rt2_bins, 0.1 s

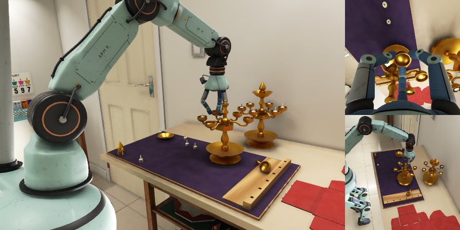R 538 -142 183, 3 5 -100, 63 -78 -2, 32, tips 0 -24 146, 21 11 146, -21 12 145. Base. Camera -299 -571 418, 76 60 -25, 60 -79 -6

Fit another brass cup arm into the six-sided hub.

0 128 128 128 128 128 128 225 128 127 128 131 129 130 126 130 129 128 128 128
